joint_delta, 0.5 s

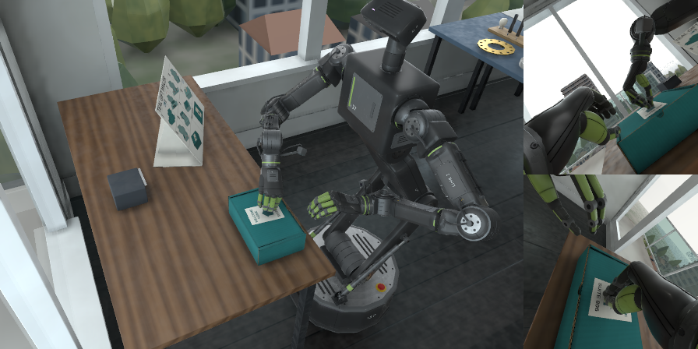R joints 50 12 -59 94 51 -67 -8, 461 92 98, 10 5 -99, 32 94 8, 0, tips 13 39 124, 21 48 125, 4 49 125, -12 51 122, -27 53 109. L joints 12 73 -74 136 -76 -61 116, 366 195 135, 79 -21 -58, -55 17 -82, 22, tips 15 -28 125, 21 -66 126, 4 -65 125, -12 -65 122, -28 -68 109. Torso joints 442. Base. Camera 941 976 1134, -33 -67 -66, -91 41 3

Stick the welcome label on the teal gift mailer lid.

R550466523366560522408500t502503499i501502500m500500500r500501500l500501500 L500500500501500499499501t500501500i501500500m500500500r500500500l500500500 B500500500
